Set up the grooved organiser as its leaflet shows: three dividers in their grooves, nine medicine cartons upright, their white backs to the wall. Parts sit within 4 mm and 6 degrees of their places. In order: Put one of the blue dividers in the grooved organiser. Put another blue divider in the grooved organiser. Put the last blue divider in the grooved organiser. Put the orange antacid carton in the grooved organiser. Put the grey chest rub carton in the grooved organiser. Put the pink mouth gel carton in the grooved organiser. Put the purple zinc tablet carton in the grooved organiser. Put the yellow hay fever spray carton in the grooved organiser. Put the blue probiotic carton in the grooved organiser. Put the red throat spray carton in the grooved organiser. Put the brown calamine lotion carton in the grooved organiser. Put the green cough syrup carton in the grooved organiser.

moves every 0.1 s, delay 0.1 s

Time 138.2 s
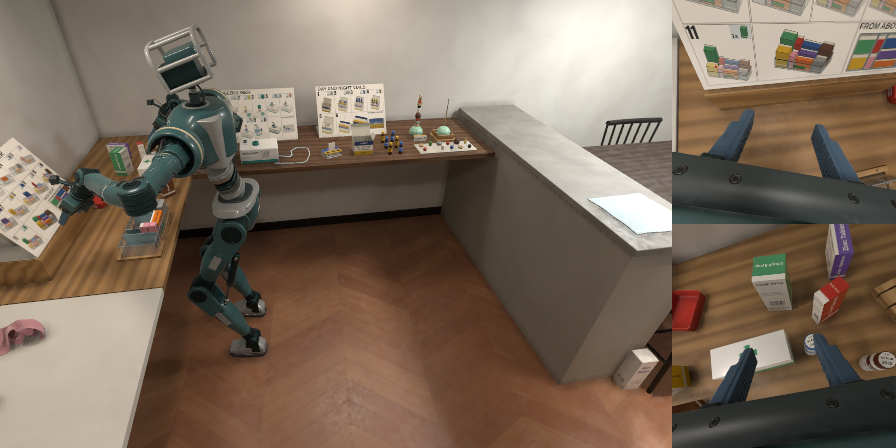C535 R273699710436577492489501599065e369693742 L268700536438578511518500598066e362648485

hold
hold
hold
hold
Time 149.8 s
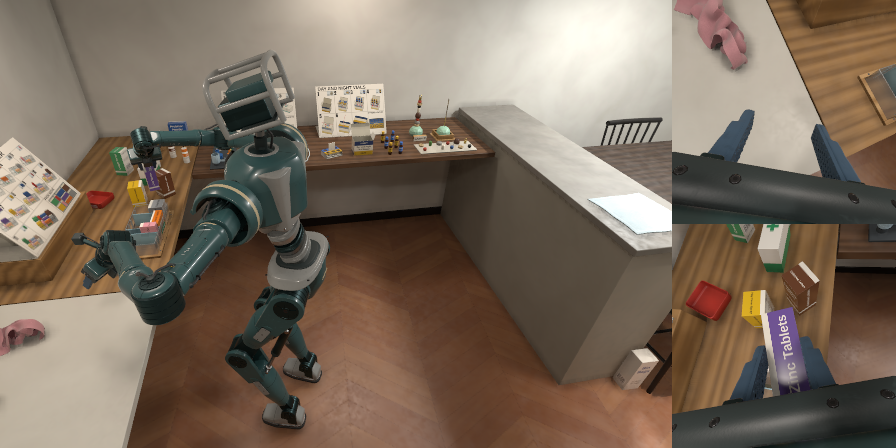C535 R312688608469578554587501549037e389661620 L329700460442578524538500592066e410648391

R500505487500503500500e493495491
R499509475500507500500e488491482
R499511465500510500500e484490472
R499514458500513500500e481486463
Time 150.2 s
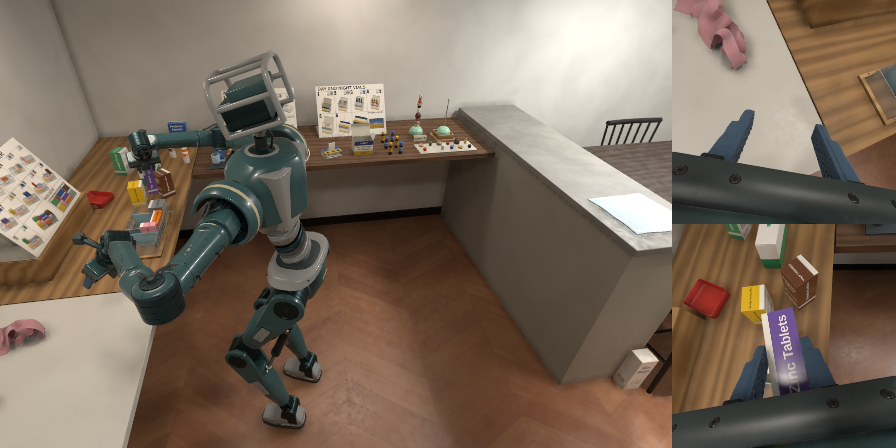C535 R312690603472578556590501544037e387659617 L329700460442578524538500592066e410648391

R500516456500514500500e482486458
R500515457500514500500e485488456
R500513461500512500500e489494457
R500510471500508500500
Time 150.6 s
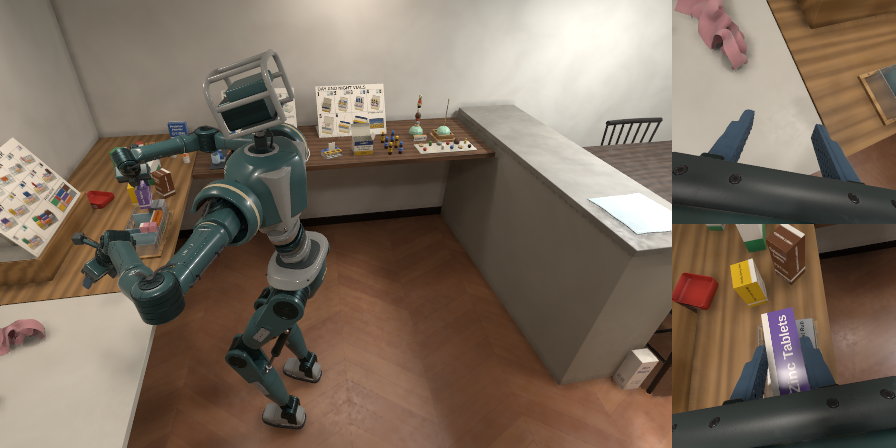C535 R311696585483578560597500526037e379654599 L329700460442578524538500592066e410647391

R500506481499504500500
R500504492499502500500
hold
hold
